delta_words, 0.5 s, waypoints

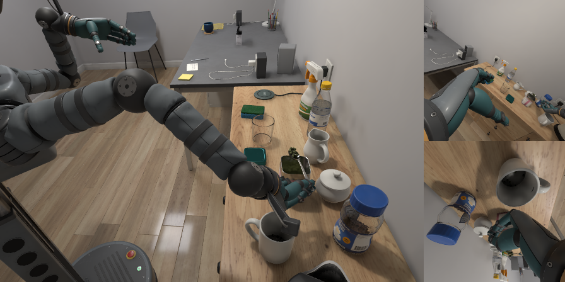R 193 451 397, 87 12 48, -18 98 9, 0, tips 16 40 124, 24 51 126, 7 52 125, -10 43 56, -22 42 51. L -310 208 801, 67 49 -56, -67 6 -74, 96, tips 15 12 123, 21 -106 124, 4 -106 125, -13 -107 122, -28 -104 102. Camera 590, -4 61 79, 100 7 0

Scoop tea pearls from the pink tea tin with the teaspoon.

R left 8 up 8 near 11 tipnear 1 cw 4 tipright 2t502514495i499493497m499494497r500499500l500500500 L right 0 tipaway 0
